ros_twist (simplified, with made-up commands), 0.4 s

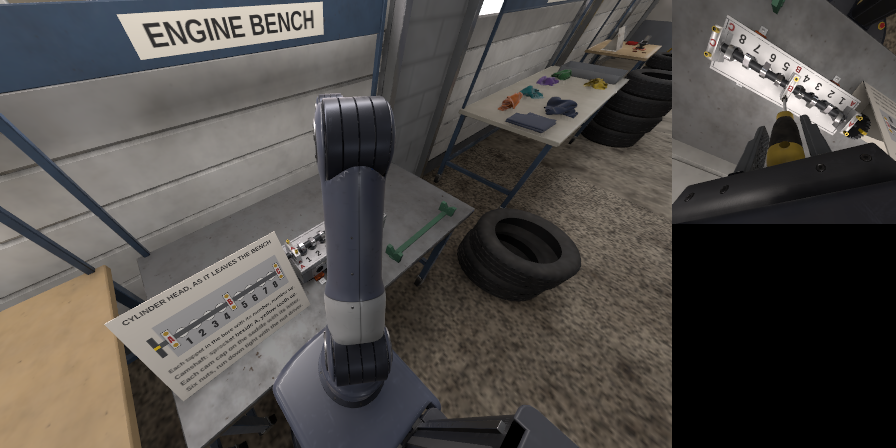R 466 -277 326, -1 0 -100, -72 69 0, 45. Base. Head -40 48. Camera 1 101 778, 51 -43 -74, -65 -76 0

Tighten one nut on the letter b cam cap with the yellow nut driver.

twist: {linear: {x: -0.002, y: 0.000, z: 0.002}, angular: {x: 0.00, y: 0.00, z: 2.11}}
gripper: {position: 0.045}
cmd_vel: {linear: {x: 0.000, y: 0.000}, angular: {z: 0.000}}
head: {pan: 0.00, tilt: 0.00}
